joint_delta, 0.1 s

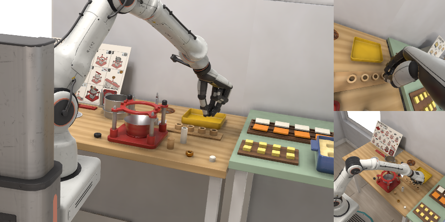R joints 33 30 92 -20 23 13, 669 -393 107, 3 -2 -100, 76 -65 4, 7, tips 21 50 177, 34 81 178, 9 77 178, -14 60 79, -31 60 72. Torso joints 486. Base. Camera -944 -441 596, 95 13 -30, 16 -98 8

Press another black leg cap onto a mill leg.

R478423585407523619493t504534486i496481492m499484492r500500500l501500500
